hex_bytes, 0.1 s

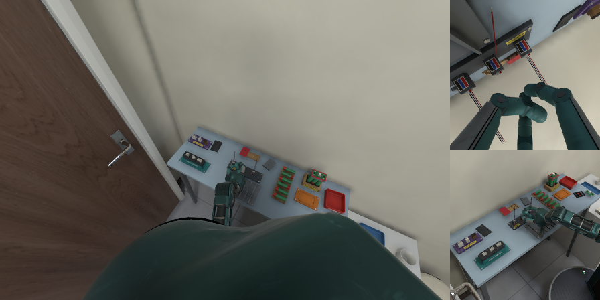R 69 734 419, 19 31 93, -37 -86 36, 8, tips 0 22 118, 6 4 150, -7 4 150. Base. Head -35 55. Camera 824, 0 82 57, 100 0 0

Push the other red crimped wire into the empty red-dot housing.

8157FB800819898743FFF800800800800800800800800800800800800800800
